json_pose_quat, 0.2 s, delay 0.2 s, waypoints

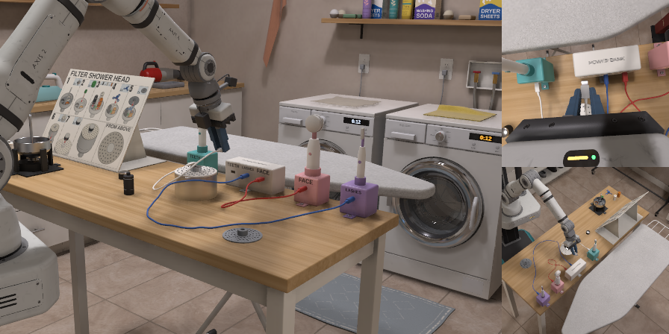R 699 166 118, 37 8 -93, 20 -98 0, 16. Base. Camera -149 -1018 434, 61 76 -25, 78 -62 2
{"arm": {"position": [0.699, 0.166, 0.118], "rotation": [0.020, -0.976, -0.096, -0.192], "gripper": 0.016}, "base": [0.000, 0.000, 0.000]}

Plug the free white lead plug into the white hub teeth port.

{"arm": {"position": [0.703, 0.159, 0.063], "rotation": [0.019, -0.976, -0.099, -0.191], "gripper": 0.000}, "base": [-0.001, 0.000, 0.000]}
